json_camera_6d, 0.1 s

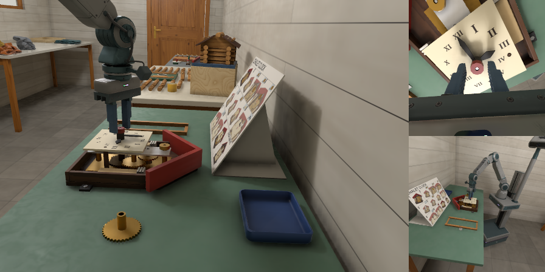R -212 -26 769, -6 94 35, -48 28 -83, 34. Base. Camera 1186, 5 -94 -35
{"arm": {"position": [-0.212, -0.026, 0.769], "rotation": [0.874, 0.215, -0.436, -0.483, 0.280, -0.830], "gripper": 0.034}, "base": [0.000, 0.000, 0.000]}

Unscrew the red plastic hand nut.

{"arm": {"position": [-0.212, -0.025, 0.769], "rotation": [0.538, 0.324, -0.779, -0.841, 0.147, -0.520], "gripper": 0.034}, "base": [0.000, 0.000, 0.000]}
